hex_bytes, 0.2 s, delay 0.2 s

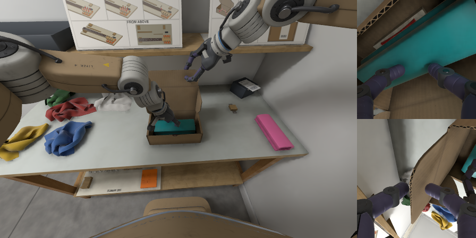R 34 229 438, -52 74 43, 4 52 -85, 20, tips 0 -18 146, 0 19 146. L -33 436 357, 25 92 30, -84 5 53, 29, tips 0 23 146, 0 -23 147. Base. Head -3 49. Camera 1311, 0 75 66, 100 0 0

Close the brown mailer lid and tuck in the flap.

8048127F58098047F9F3180081E8008007CD8007FE7FB801800800800B72800800800800800800800800800800800
